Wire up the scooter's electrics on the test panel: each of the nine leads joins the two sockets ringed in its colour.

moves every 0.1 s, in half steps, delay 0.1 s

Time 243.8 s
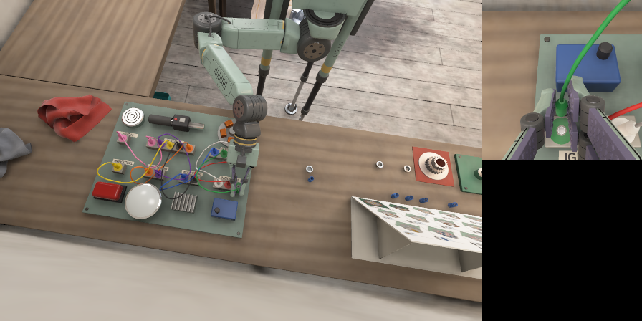C570 R505678291490572431401500514011e477650415

hold
hold
hold
hold
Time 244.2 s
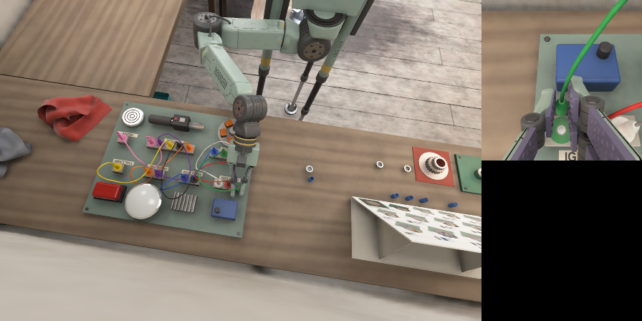C570 R505678291490572431401500514011e477650415

R501498502500500500494
R501490502498500501494
R501480504497500502494
R501482519
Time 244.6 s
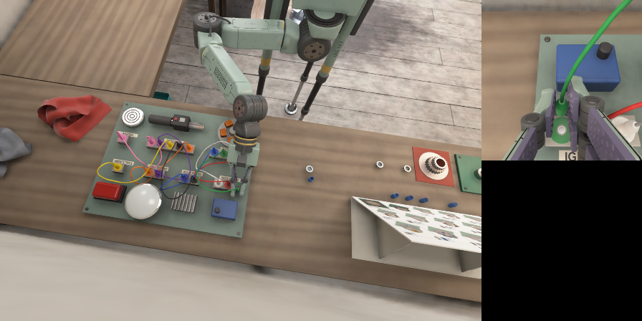C570 R505677291490571430401500514011e477650416

R504490531
R503498525499500498500
R500506510
R500514500
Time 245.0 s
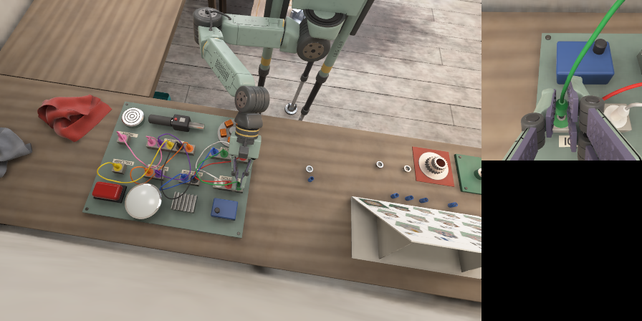C570 R506674295490570429401500514011e477649420

R502518499
R500516500
R500516500
hold
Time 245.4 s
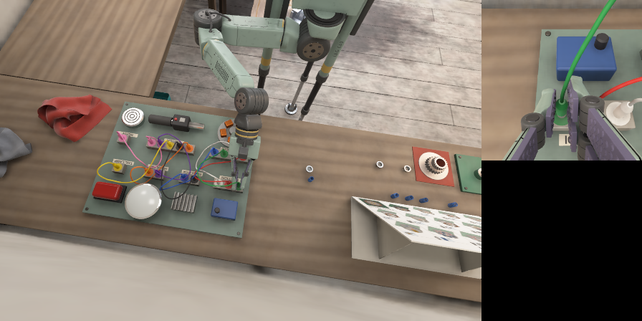C570 R506677296490570429401500514011e477651421

hold
hold
R501514497503500501500
R501518497501498502500
R501524497501484502500
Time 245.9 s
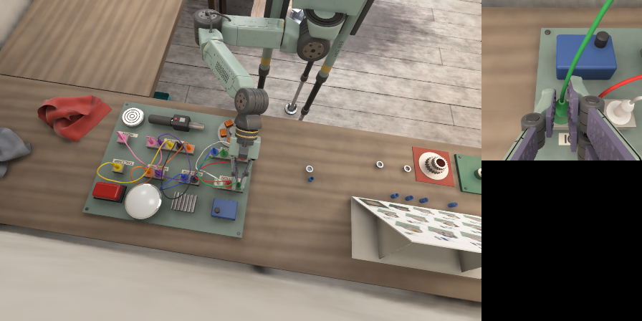C570 R506677296489570429401499514011e477651421

R498530497503476501500
R498522497502494499500
R501522497504520499500
R501522497504536499500
